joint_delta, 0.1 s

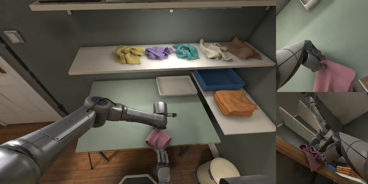R joints -23 0 -34 59 22 84 -28, 319 -151 821, 97 -10 -21, 20 -2 98, 4, tips 16 37 136, 26 57 136, 7 58 137, -12 52 132. L joints 59 -1 -99 70 54 -65 95, 468 -165 827, -50 0 -87, -87 0 50, 5, tips 16 -35 136, 25 -55 136, 6 -58 137, -11 -52 132. Torso joints 929. Base. Camera 130 -6 1623, 65 -4 -76, -6 -100 0

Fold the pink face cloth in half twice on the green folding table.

R500500500500500499500496t502517494i497490496m499492496r500500500 L501500501499500500499495t502484495i498508497m500505497r500499500 B500500500
